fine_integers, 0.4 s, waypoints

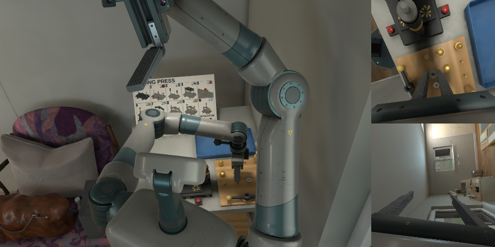R -2 -6 1904, -93 -35 9, 0 -25 -97, 128. L 627 72 912, 0 -1 -100, 92 38 0, 28. Base. Camera -316 -307 2119, 63 41 -66, 49 -87 -7
-167,-641,190354,-11592,-13193,16917,12800,62749,7185,91214,17445,26068,-53,2764,0,0,0

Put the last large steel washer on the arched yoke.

-216,-647,190353,-11592,-13200,16912,12800,58861,13685,101130,16677,26595,-95,47,18,-9,-3
